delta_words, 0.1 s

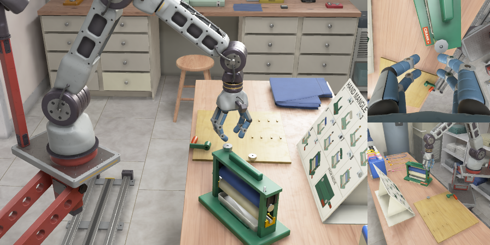R 140 731 1286, 0 100 0, -94 0 -33, 35, tips 18 -25 147, 18 26 147, -18 25 146, -18 -25 147. Base. Camera 947, -1 47 88, 100 1 0

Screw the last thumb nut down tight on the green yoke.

R right 12 down 5 away 20 ccw 9 close 1t500500500i500501499m500500500r500500500 B500500500
